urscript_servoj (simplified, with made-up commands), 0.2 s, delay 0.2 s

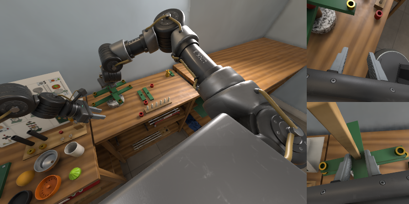R joints 106 13 -114 94 -56 -29 -18, 686 -78 180, 70 8 -71, 12 -99 0, 29. L joints 88 28 -91 106 -54 2 -95, 521 29 135, 7 -57 -82, -99 -12 0, 43. Torso joints 659. Camera 115 -41 590, 54 -35 -76, -54 -84 0
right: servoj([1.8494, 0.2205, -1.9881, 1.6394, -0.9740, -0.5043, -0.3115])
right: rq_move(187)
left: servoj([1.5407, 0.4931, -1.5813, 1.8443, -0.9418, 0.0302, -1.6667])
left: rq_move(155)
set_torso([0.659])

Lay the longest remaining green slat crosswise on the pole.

right: servoj([1.8758, 0.2412, -1.9770, 1.6997, -1.0158, -0.5092, -0.2618])
right: rq_move(136)
left: servoj([1.5426, 0.4899, -1.5819, 1.8486, -0.9445, 0.0245, -1.6615])
